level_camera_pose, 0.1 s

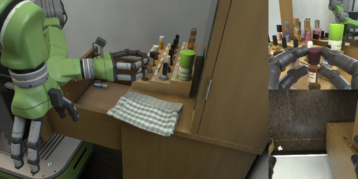R -181 354 321, 0 100 0, 31 0 95, 126, tips 19 -74 146, 18 74 147, -18 74 146, -18 -74 147. L 30 305 576, 97 0 22, 22 0 -97, 16, tips 18 17 146, 18 -15 146, -18 -15 146, -18 17 146. Base. Camera 564, 1 57 82, 100 -1 0
R455588330500600500531500595126t500500500i500500500m500500500r500500500 L507576394597500522522500403016t500500500i500500500m500500500r500500500 B500500500

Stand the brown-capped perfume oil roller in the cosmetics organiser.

Rt499500499 L508577394598500522522500402001t500489496i500513495m500514495r500485494
